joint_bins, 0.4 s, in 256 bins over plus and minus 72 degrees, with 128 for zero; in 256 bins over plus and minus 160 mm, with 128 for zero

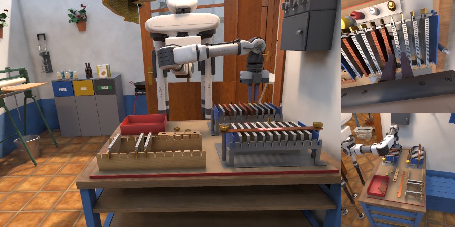R joints 16 102 -82 109 104 -94 -87, 595 297 151, 0 0 -100, -2 100 0, 13. Torso joints 683. Base. Camera 1578 -2 391, -96 -6 -29, -5 100 -5

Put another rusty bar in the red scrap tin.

132 127 129 131 128 127 127 30 128 128 128 128
